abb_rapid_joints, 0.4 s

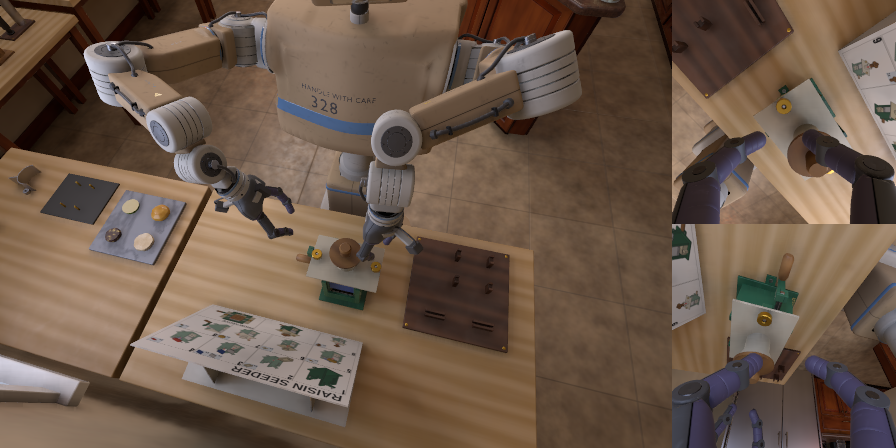R joints 111 28 -98 98 -61 33 -24, 379 -78 251, -13 48 -87, -97 -26 0, 38, tips 0 -28 146, 0 27 147. L joints 130 8 -120 93 -64 38 -39, 398 130 246, -1 0 -100, 84 -54 0, 32, tips 0 25 146, 0 -24 147. Torso joints 574. Base. Camera 706 143 913, -45 -15 -88, -25 97 -4
T_ROB_R: MoveAbsJ [110.9,27.6,-97.8,97.5,-60.9,33.2,-23.6], vmax, fine, tool0;
T_ROB_R: g_MoveTo 38.1;
T_ROB_R: Set_thumb [0.0,-27.5,145.6];
T_ROB_R: Set_index [0.0,27.2,146.5];
T_ROB_L: MoveAbsJ [129.7,7.8,-120.1,93.2,-63.6,37.6,-38.7], vmax, fine, tool0;
T_ROB_L: g_MoveTo 32.5;
T_ROB_L: Set_thumb [0.0,24.9,145.9];
T_ROB_L: Set_index [0.0,-24.2,146.7];
Set_torso [573.9];
Set_base [0.0,0.0,0.0];

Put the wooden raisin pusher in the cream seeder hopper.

Stop;
